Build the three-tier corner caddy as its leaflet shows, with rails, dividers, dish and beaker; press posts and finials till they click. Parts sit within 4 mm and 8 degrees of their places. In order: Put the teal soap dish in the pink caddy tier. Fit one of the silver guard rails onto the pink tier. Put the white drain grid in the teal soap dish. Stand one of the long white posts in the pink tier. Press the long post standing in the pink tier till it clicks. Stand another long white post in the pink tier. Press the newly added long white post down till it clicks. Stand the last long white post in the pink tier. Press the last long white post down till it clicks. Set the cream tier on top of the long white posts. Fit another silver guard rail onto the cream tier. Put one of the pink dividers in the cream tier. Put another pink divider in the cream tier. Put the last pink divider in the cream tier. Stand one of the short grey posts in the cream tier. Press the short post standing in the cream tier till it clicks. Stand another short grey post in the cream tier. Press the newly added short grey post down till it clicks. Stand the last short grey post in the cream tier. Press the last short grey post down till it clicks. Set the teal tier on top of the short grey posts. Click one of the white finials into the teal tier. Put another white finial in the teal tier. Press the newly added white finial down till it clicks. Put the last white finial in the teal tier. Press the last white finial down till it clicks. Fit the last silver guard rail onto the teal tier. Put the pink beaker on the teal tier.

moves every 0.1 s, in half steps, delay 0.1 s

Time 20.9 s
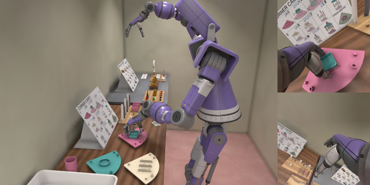C518 R495541698500600500401500514096t515488623i521606624m504606625r487607622e590514700 L491686600500600500599500487070t515496624i524411625m507411625r490460565e556630532

R508540519499500494500e503528522
R512562526496498493500e505538530
R518582533496498491500e511550537
R527598535496498491500e520562543
R532612534495498489500e523574544 L500500500
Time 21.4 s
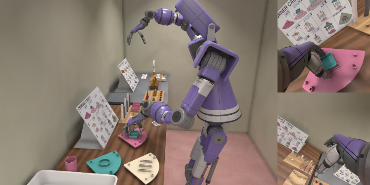C518 R499557705506600498401507513096t515488623i521606624m504606625r487607622e592522706 L491685600500600500599500487070t515496624i524411625m507411625r490460566e556630532

R542626531495496489500e529586545
R550634527495496489500e536592541
R556632520494496491500e542598531
R564634512494496491500e551606525
R569626505494498493500
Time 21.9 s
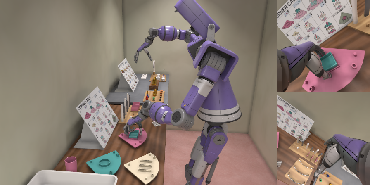C518 R512593711516599493402516509096t515488623i521606624m504606625r487607622e601546717 L491685600500600500599500487070t515496624i524411625m507411625r490460566e555630532

R571622498495500495500
R573610489495500497500e569598496
R573598485e571588486
R570586484498502500500e571578477
R563570481498504500500
